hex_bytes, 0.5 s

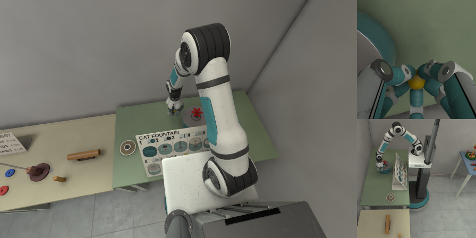R -22 810 528, 0 100 1, -42 -1 91, 17, tips 0 -16 146, 15 -5 147, 10 13 147, -10 14 146, -16 -5 147. Base. Head -10 60. Camera 956, 0 87 50, 100 0 0

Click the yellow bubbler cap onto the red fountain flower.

39E58E575800800800FD5800800800800800800800800800800800800800800800800800800800800
